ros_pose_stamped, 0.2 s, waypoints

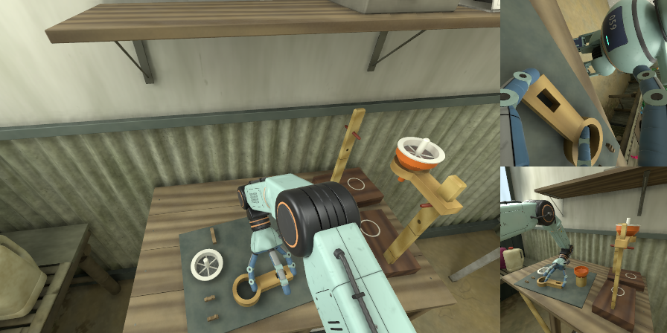R 315 231 62, -67 -48 -56, -73 55 41, 134, tips 0 -75 146, 71 41 147, -58 35 148. Base. Head 16 43. Camera 52 233 738, 70 20 -68, 28 -96 0
pose: {position: {x: 0.3152, y: 0.2306, z: 0.0617}, orientation: {x: 0.475, y: -0.745, z: 0.025, w: 0.469}}
gripper: {position: 0.1341}
thumb: {thumb_x: 0.0000, thumb_y: -0.0747, thumb_z: 0.1461}
index: {index_x: 0.0712, index_y: 0.0408, index_z: 0.1466}
middle: {middle_x: -0.0585, middle_y: 0.0353, middle_z: 0.1480}
base: {forward: 0.0000, left: 0.0000, turn_left: 0.000}
head: {pan: 0.281, tilt: 0.749}

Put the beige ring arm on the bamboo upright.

pose: {position: {x: 0.3153, y: 0.2306, z: 0.0618}, orientation: {x: 0.475, y: -0.744, z: 0.025, w: 0.469}}
gripper: {position: 0.1184}
thumb: {thumb_x: 0.0000, thumb_y: -0.0658, thumb_z: 0.1471}
index: {index_x: 0.0711, index_y: 0.0408, index_z: 0.1467}
middle: {middle_x: -0.0475, middle_y: 0.0244, middle_z: 0.1490}
head: {pan: 0.281, tilt: 0.752}
